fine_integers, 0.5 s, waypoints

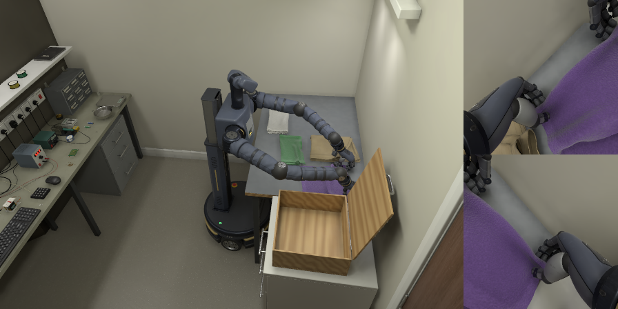R 744 -237 18, -7 -2 -100, 94 35 -7, 21, tips 15 24 125, 21 61 126, 4 59 126, -13 62 121, -28 63 109. L 710 -18 19, -7 0 -100, -100 7 7, 22, tips 15 -26 125, 21 -64 125, 4 -62 126, -13 -59 122, -28 -63 109. Base. Camera 547 -1621 1517, -24 70 -67, 96 27 -7
74388,-23722,1822,-17686,-25410,927,2098,1459,2438,12479,2098,6134,12574,392,5939,12550,-1257,6173,12143,-2759,6331,10946,71022,-1843,1891,21104,-22600,-800,2233,1490,-2605,12513,2063,-6440,12543,411,-6236,12568,-1279,-5919,12206,-2755,-6343,10939,0,0,0

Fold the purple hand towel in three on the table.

74483,-23706,1669,-17667,-25419,945,0,1476,2561,12456,2105,4959,12599,390,4913,12572,-1259,5198,12151,-2766,5163,10953,71084,-1848,1749,21035,-22584,-754,102,1517,-3717,12439,2061,-5380,12491,396,-5190,12517,-1286,-4875,12123,-2762,-5161,10947,4,0,7
